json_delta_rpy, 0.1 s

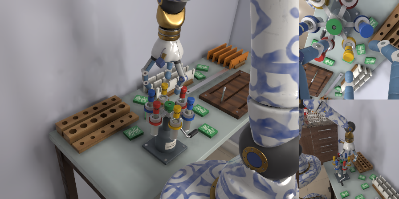R 425 -130 221, 0 -1 -100, 100 -2 0, 81, tips 0 -49 146, 42 24 147, -42 24 147. Base. Camera -12 408 653, 55 -60 -58, -71 -70 5

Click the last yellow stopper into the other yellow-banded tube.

{"arm": {"grip": 0.60}}
